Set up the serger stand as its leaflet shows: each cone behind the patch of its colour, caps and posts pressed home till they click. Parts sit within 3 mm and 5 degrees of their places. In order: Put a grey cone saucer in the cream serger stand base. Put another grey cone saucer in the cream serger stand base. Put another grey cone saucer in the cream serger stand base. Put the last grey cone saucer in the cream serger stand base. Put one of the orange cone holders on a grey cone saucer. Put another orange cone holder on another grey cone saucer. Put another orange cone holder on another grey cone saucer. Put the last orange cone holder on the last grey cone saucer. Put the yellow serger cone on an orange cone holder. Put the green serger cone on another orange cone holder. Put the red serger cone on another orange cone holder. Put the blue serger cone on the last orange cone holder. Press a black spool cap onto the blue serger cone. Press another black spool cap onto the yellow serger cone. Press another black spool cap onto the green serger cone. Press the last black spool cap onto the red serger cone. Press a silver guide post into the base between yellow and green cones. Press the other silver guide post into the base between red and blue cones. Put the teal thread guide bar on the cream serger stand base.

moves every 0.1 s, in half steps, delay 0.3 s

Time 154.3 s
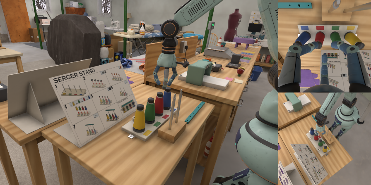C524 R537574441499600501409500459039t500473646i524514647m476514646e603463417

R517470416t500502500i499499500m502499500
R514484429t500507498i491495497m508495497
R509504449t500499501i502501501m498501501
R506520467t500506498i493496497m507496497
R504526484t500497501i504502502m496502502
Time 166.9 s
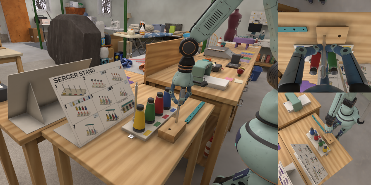C524 R553591425499600499409499459007t500487645i508505643m490506643e607460413

Rt500515492
hold
hold
R500488500
R500474500
R500452500
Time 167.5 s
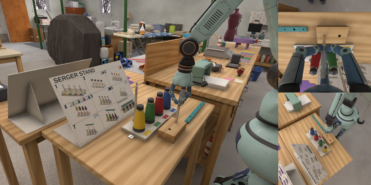C524 R553591425499600499409499459006t500487644i508504643m491506643e607460413

R500436503
R501430514
R503432530
R501430555
R496430575
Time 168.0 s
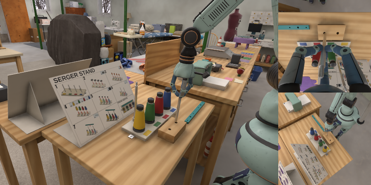C524 R553579426499600499409499459006t500487644i508504643m491506643e614457411

R487434586
R477442587501500499500
R465450589
R455462588t500516491i482491488m517487487
R444480582
